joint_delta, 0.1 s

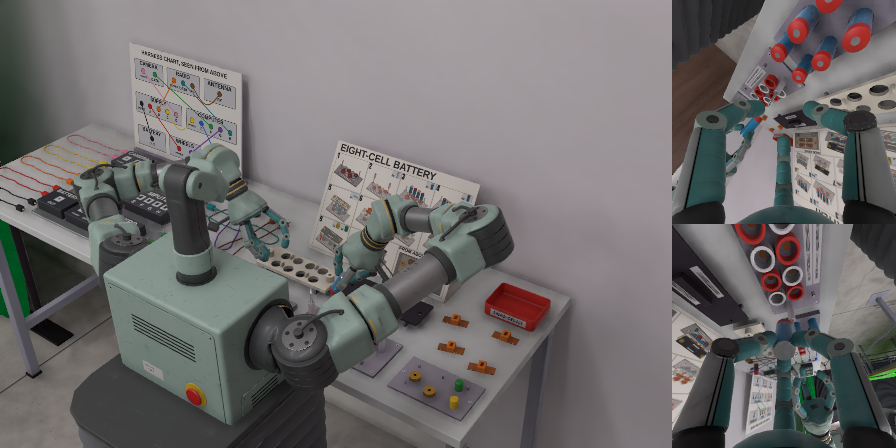R joints 109 26 -116 109 -80 46 103, 460 13 163, 0 50 -87, -71 61 36, 20, tips 0 -18 146, 16 9 146, -16 9 147. L joints 77 63 -73 110 -92 84 93, 445 215 168, 0 -59 -81, 26 78 -57, 51, tips 0 33 146, 29 -16 146, -29 -17 147. Torso joints 342. Base. Camera -717 -860 1263, 67 51 -55, 59 -81 -3

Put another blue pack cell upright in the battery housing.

R543316435400491612533485t500511495i486492493m515490491 L571489417515345614514500t500500500i500499500m500500500 T502 B500500500
